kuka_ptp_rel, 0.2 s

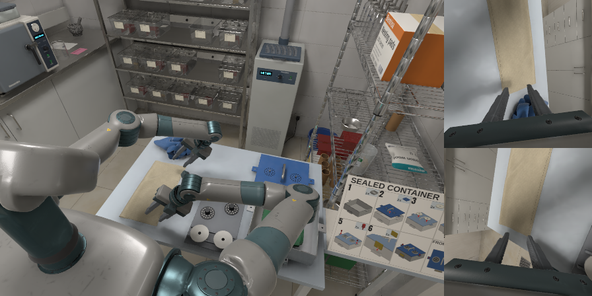R joints 69 27 -93 127 -118 54 97, 399 91 74, -5 61 -79, 7 -79 -61, 49. L joints 86 -1 -111 57 80 -103 60, 695 110 73, -3 61 -79, -2 79 61, 50. Torso joints 763. Base. Camera -52 -285 912, 71 19 -68, 27 -96 2

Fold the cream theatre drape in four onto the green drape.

R: PTP_REL {A1 2.11, A2 -0.42, A3 -0.32, A4 -0.77, A5 2.35, A6 0.75, A7 -6.74}
R: GRIP(49.9)
L: PTP_REL {A1 1.65, A2 5.82, A3 1.55, A4 9.45, A5 0.06, A6 2.40, A7 -3.26}
L: GRIP(50.0)
